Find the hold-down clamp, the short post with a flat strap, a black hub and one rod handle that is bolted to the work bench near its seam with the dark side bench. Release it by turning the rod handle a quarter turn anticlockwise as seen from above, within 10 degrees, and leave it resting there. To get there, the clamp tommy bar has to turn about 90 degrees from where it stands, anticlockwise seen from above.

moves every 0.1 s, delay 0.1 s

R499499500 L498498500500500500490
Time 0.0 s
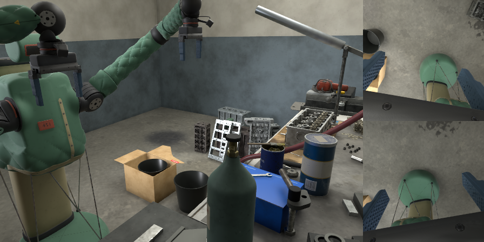C519 R412545437500600500440500420110e295511393 L510528542500600500440500420110e468502658

L502500493500502499500e510505488
L507504482499505497480e518510479
L514510470499509496500
L519513459499512495470
R498499500 L521514453499513494500e515497456
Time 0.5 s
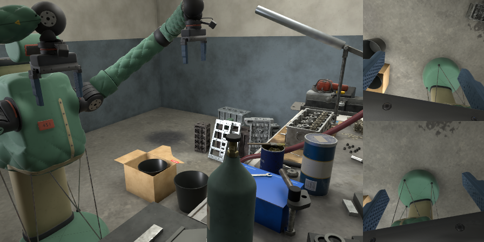C519 R412545437500600500440500420110e295511393 L516532530505600499431502428091e475504648

L521514451498514494479e513497454
L521514452498514494500e513501455
L522515453498514493490e514504454
L522515453498513493500e513505454
L522515453498514493490e512507454
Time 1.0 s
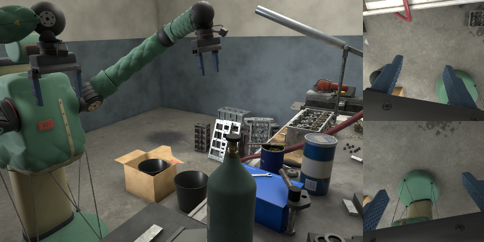C519 R412545437500600500440500420110e295511393 L529541504515599494415509448060e481504626

L522516453498514494500e512509453
L522516454498513494500e511511454
L523517453498513493500e511514452
L522517454498513493500e510516453
L522518454498513494500e509518452
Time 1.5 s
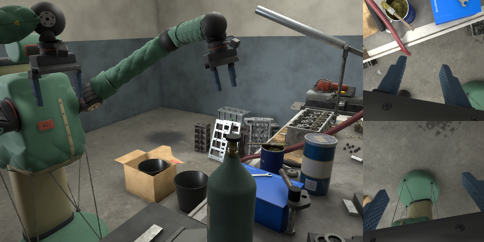C519 R411545436500600500440500420110e295511393 L541550480522597488407517468050e485508609

L522518455498513494500e507519453
L522520455498513494500e507522451
L522521456498512494500e506524451
L523523457498511494500e505527451
L522525458498511494500e504530451
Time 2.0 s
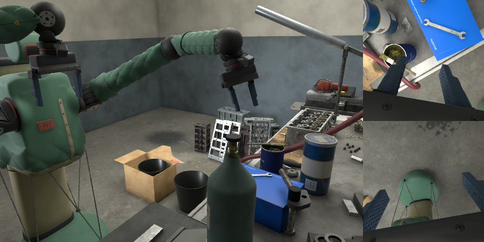C519 R411545436500600500440500420110e295510393 L554563453528594479404527492050e489519582

L522528460498510495500e502532452
L522529464498509496500e501534452
L520530469498507496500e500535456
L517530475498505497500e499533461
L513526483499503498500
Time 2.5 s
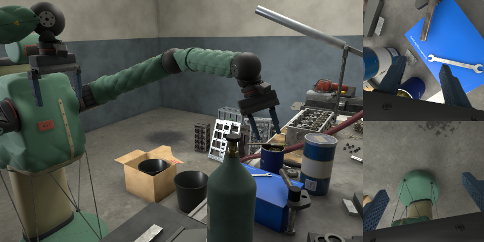C519 R411545436500600500440500420110e294511393 L565578435530591473406533505050e490530565

L509518491
L505511497499501499500
hold
hold
hold
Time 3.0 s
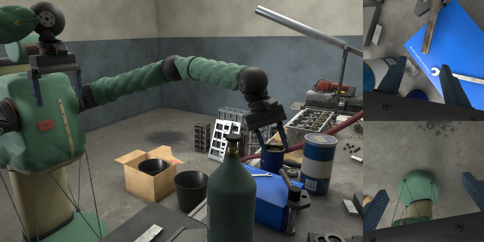C519 R411545436500600500440500420110e294510393 L568586430531591471406534508050e490537558

hold
L499499501
hold
L499497503
hold
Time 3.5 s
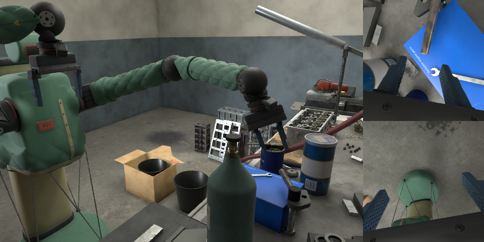C519 R411545436500600500440500420110e294510393 L568586430531591471406534508050e490537559

hold
hold
L500501499500500500490
L503514488500499500500
L506528477
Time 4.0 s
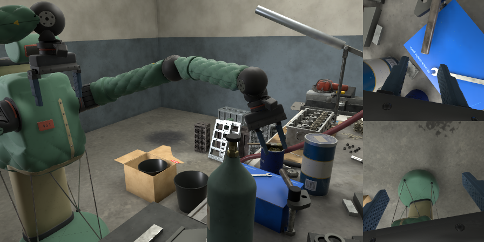C519 R411545436500600500440500420110e294510393 L569588428531591471406534507040e489539555

L508537475
R500499501 L510535480e486537455
L508524490
L504513496
R499497503 L501505501
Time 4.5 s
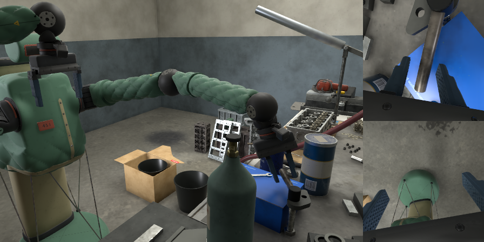C519 R411545436500600500440500420110e294510393 L574604419531591472406534507040e486551541

L499500502500500499500
L499498502
L499499501500500500475
hold
hold
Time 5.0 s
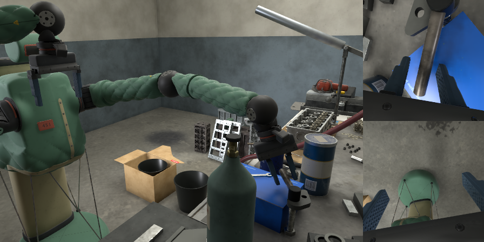C519 R411545436500600500440500420110e294510393 L573605418531591472406534507027e486552541

L499497503
L498497503500499500500
L495497503500495502500
L492497503500491504500
L489497503499487506500
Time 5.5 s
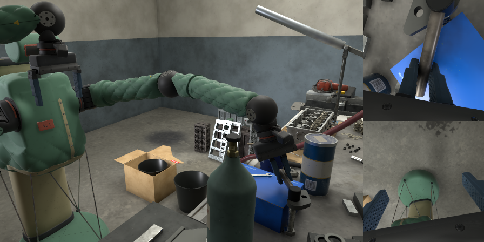C519 R411545436500600500440500420110e294510393 L572605418530592474405531501016e485552540

R499499502 L486498503499484508500
L485498502499482508500
L485498500498482508500
L485498499498482508500
L486498498497483508500e488512477
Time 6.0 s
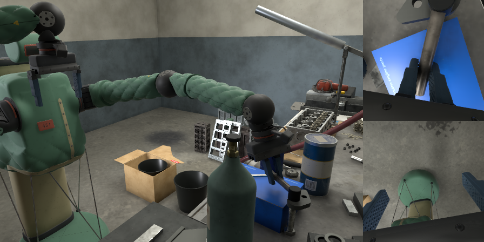C519 R411545436500600500440500420110e294510393 L565605418523595481406517470017e483551537

L486498497496483508500e489511478
L486498496496483508500e489513480
L486498495495483508500e491513481
L487499494495483507500
R500498502 L488498493494482507500
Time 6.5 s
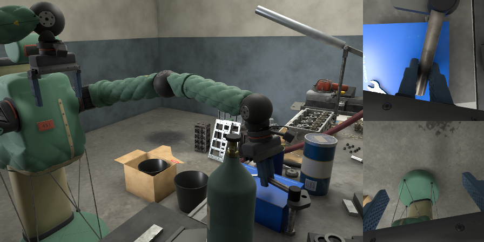C519 R411545436500600500440500420110e294510393 L558605415516597480419501441017e482551534

L488499493494482506500
L490499492494483506500
L490499491493483506500
L491498491493483505500
L491498490493482505500
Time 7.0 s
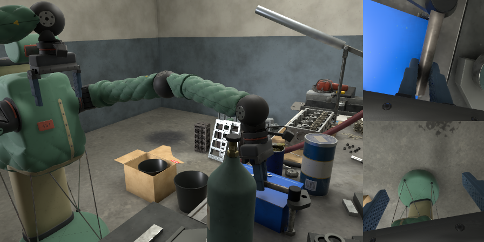C519 R411545436500600500440500420110e295510393 L553605409513596474443485419016e482551534

L492498490492483504500e495506488
L493498489492483504500
L494498489492483504500
L495498489492483503500
L496498488491483502500
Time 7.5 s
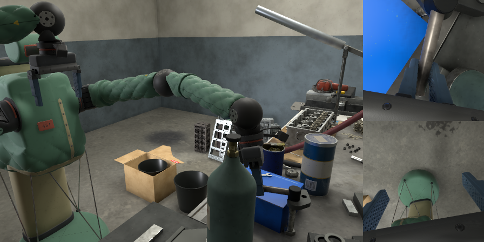C519 R411545436500600500440500420110e295510393 L550605402516592465474470408016e482549535

L496498489491484502500
L497498491493487501500
L498498494495491501500
L498498498497495501500
hold
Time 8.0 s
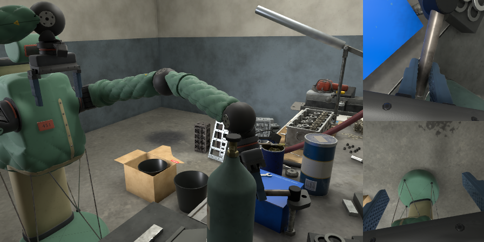C519 R411545436500600500440500420110e295510393 L549605397523588459494459409017e481548535

hold
L498499502500500500523
hold
hold
hold
L500498502
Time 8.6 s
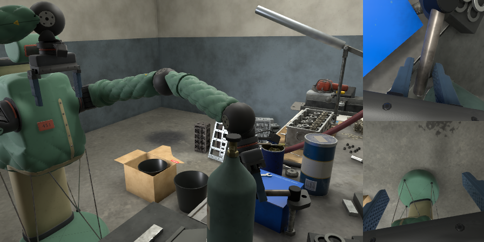C519 R411545436500600500440500420110e294510393 L549605397523588459495459409039e481548535

hold
L499496503e494507488
L497487507
L493475512500500499530
L491464518
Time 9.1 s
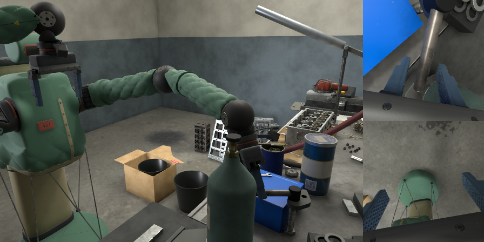C519 R411545436500600500440500420110e295510393 L548600399523588459494460409040e482543538

L489456522500500500540e501480514
L488453523500500501540e499478516
L488453523500500501540e499479515
L490463519500500500529e500487509
L493472514e499494503
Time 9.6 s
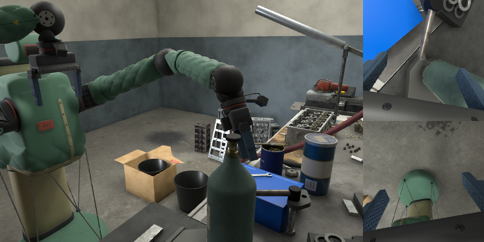C519 R411545436500600500440500420110e294510393 L542579409523588459495459409110e483529550

L496484508e499501496
Le499506491
hold
hold
hold
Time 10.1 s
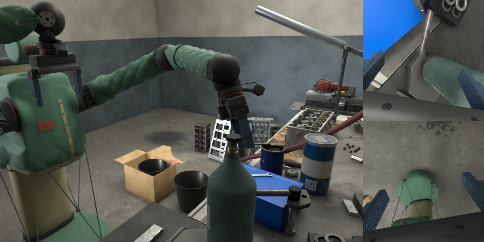C519 R411545436500600500440500420110e295510393 L541574411523588459495459409110e483525553

hold
L499497502
L499497502
L500497502
hold
hold
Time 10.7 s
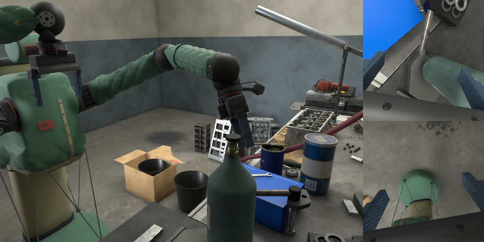C519 R411545436500600500440500420110e295510393 L541573411523588459494459409110e483525554

hold
hold
hold
hold
hold
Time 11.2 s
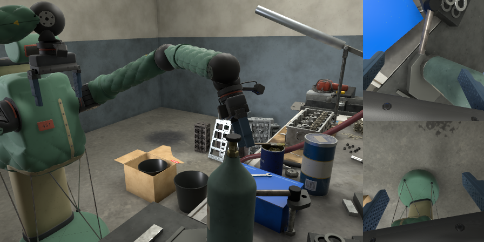C519 R411545436500600500440500420110e295510393 L541573411523588459494459409110e483525554

hold
hold
hold
hold
hold
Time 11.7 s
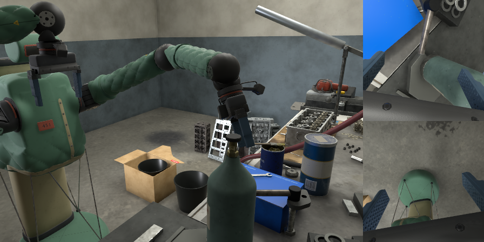C519 R411545436500600500440500420110e295510393 L541573411523588459494459409110e483525554

done
